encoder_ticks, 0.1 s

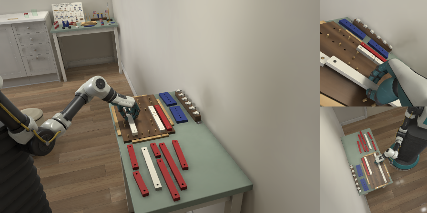R joints 15 3 92 -29 -77 49, 507 -339 42, 7 -7 -99, 64 -76 10, 17, tips 16 31 124, 24 62 126, 7 63 125, -10 43 56, -22 42 51. Torso joints 399. Base. Camera -348 -911 663, 78 38 -49, 42 -91 -4
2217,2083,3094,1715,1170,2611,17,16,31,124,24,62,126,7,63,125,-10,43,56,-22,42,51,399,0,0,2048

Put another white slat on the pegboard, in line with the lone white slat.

2216,2082,3086,1714,1177,2615,2,19,53,117,22,50,122,6,53,121,-10,43,56,-22,42,51,399,0,0,2048
